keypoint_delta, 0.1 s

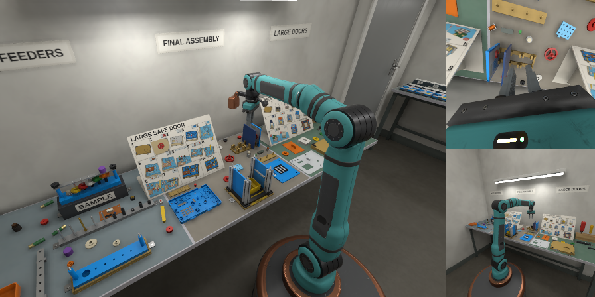R 153 568 1101, 0 100 0, -52 0 -85, 22. Base. Camera 771, 1 56 83, 100 -1 0

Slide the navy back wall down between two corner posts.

R506506528508501496494501506
